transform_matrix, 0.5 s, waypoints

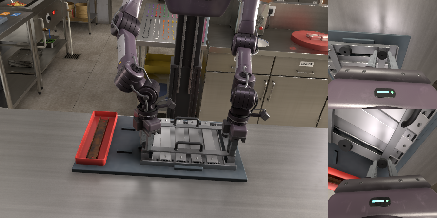R 579 -166 67, 0 0 -100, 84 54 0, 29. L 577 134 67, 0 0 -100, 100 -2 0, 28. Base. Camera 1433 -131 739, -85 2 -52, -2 100 7
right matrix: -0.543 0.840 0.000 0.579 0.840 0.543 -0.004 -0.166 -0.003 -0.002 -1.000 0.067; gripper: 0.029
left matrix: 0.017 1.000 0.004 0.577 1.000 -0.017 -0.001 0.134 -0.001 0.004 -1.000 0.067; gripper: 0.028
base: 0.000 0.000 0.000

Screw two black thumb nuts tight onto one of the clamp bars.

right matrix: 0.567 0.824 0.004 0.579 0.824 -0.567 0.003 -0.165 0.004 0.002 -1.000 0.067; gripper: 0.000
left matrix: 0.933 0.360 0.007 0.577 0.360 -0.933 -0.001 0.136 0.007 0.003 -1.000 0.067; gripper: 0.000
